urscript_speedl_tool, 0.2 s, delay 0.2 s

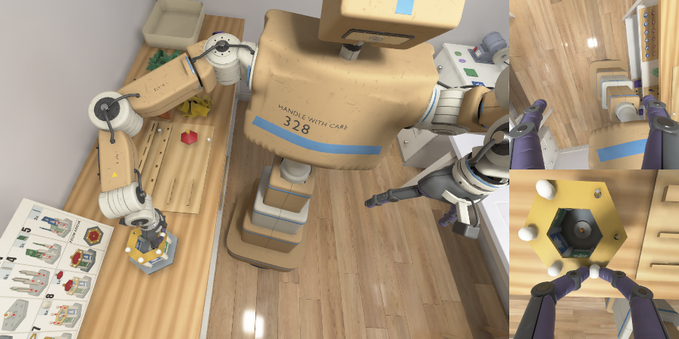R -241 838 218, 0 100 1, 6 -1 100, 10, tips 0 -13 146, 0 13 146. L 347 439 169, 0 100 0, -97 0 23, 126, tips 0 75 146, 0 -74 147. Base. Camera 972, 7 86 50, 100 -8 0

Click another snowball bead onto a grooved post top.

speedl(in_tool([-0.002, 0.002, 0.013, 0.00, 0.00, 0.00]), a=5) # right
rq_move(255) # right
set_thumb([0.000, 0.015, -0.010]) # right
set_index([0.000, -0.020, -0.015]) # right
speedl(in_tool([0.000, 0.000, 0.000, 0.00, 0.00, 0.00]), a=5) # left
rq_move(0) # left
set_thumb([0.000, 0.000, 0.000]) # left
set_index([0.000, 0.000, 0.000]) # left
set_base([0.000, 0.000, 0.00])
